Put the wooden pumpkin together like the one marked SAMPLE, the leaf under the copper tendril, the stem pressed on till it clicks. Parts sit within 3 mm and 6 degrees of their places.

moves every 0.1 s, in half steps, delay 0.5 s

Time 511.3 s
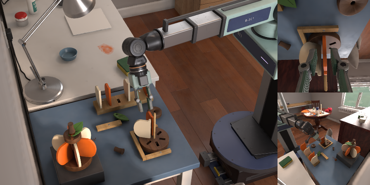C542 R501779539518587454594499535026e513731577

R447536620472500491500
R460544596475500493500
R470540569481500494500
R484526540
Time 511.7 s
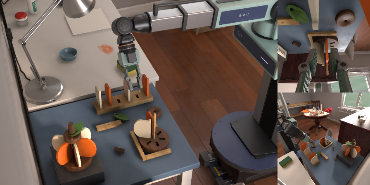C542 R490770561521580443594500534026e501727603

hold
hold
hold
R500500500500500500500
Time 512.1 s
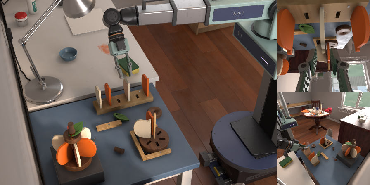C542 R483774578524571434594500534026e494734619

hold
R501504494
R504512488
R509524474
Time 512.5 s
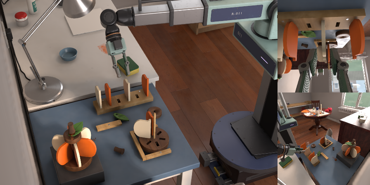C542 R481777583525567430594500534026e491739625

R514536464
R515540458
R513536462
R509526472
hold
R503508493
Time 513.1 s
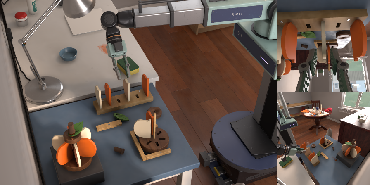C542 R482780580525567430594500534026e492740624

hold
R502500499500500500474
hold
hold
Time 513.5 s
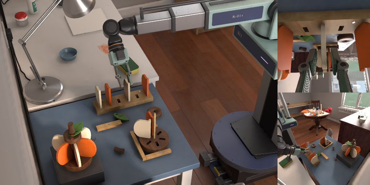C542 R484785575525567430594500534026e494745619

hold
hold
hold
R500484500
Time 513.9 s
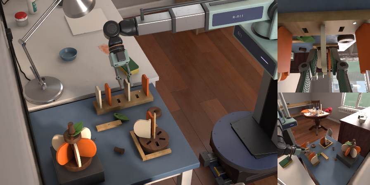C542 R484786574525567430594500534008e494746618

R500468500
R500454500500502500500
R500454500500506500500
R504464495500516500500
R511476488500526500500
R523488474500538500500
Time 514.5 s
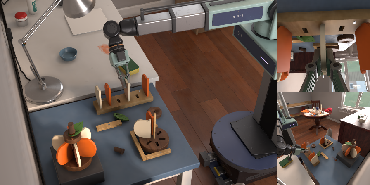C542 R484785574525567430594500534007e494745618

R536492458500546500500
R552494442500550500500
R564496428500552500500
R576498417500554500500
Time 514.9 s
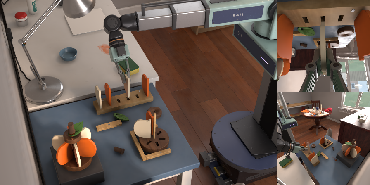C542 R484778574523567430595500531007e495739618

R585500409500554500500
R592502401500554500500
R594504398498554501500
R591506393498554501500
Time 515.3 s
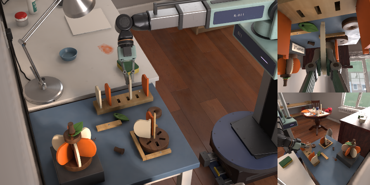C542 R490777567505568426600500506007e515738613

R583508391498552501500
R568510391498552501500
R550512394497550500500
R530512411496542501500
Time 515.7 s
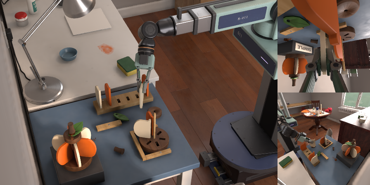C542 R501777555486568428598500480007e533738604

R512512433496530501500
R501508460498518501500
hold
hold
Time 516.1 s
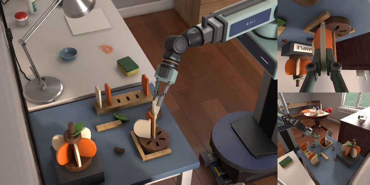C542 R516779536463568437586500450007e560739584

hold
hold
hold
R500504500
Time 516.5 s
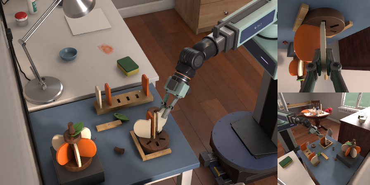C542 R519780526453567442577500437007e564741575

R500508500
R500510500
R500512500
R500516500
R500518500
R500520500
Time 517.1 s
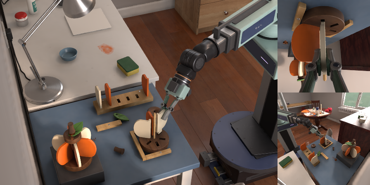C542 R518780525452567443576500435007e564741574

R500518500
hold
hold
R500504500
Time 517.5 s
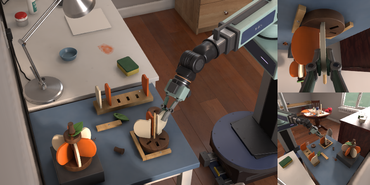C542 R518782525452567443576500435007e564743574

hold
hold
R500504500502498499519
hold
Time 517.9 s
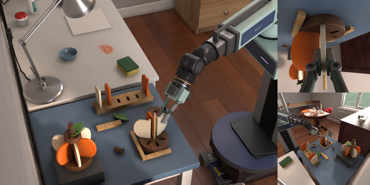C542 R518785525452567443576500435007e564745574

hold
hold
hold
hold
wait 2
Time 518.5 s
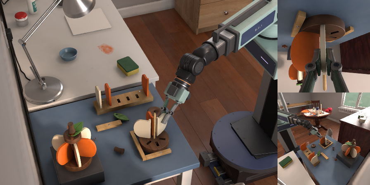C542 R518785525452567443577500436014e564745574

R505486507500496500500
R511468516500490500500
R521438537500476500500
R528414554500466500500
R526402572500456500500
R520406584500450500500
R505422594500448500500
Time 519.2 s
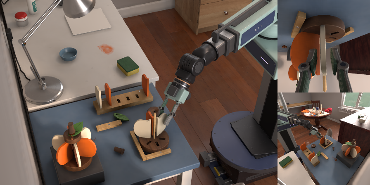C542 R519785525453567443577500437026e564744575

R492440603500446500500
R473462612500446500500
R459482619500446500500
R445504624500448500500
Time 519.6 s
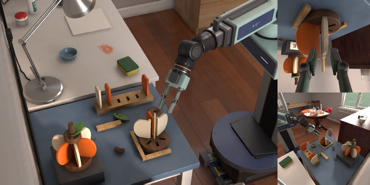C542 R522772534464568436587500451026e562732587

R434522626502450499500
R430536627502452499500
R426546625502452499500
R428554621502452499500
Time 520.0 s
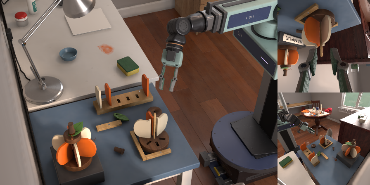C542 R522763548481568429597500475026e555727599

R432558613502454499500
R448556590502462499500
R466550563500472500500
R484534533500484500500
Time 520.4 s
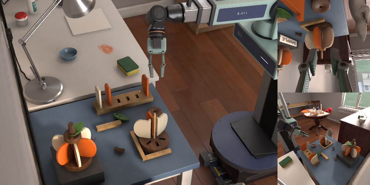C542 R512765567502568427600500503026e536728615

R493520515
hold
hold
hold
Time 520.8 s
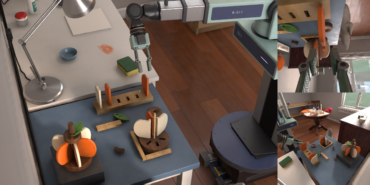C542 R501774586521568430596500529026e513736630

hold
R503508491
R507516483
R513530469
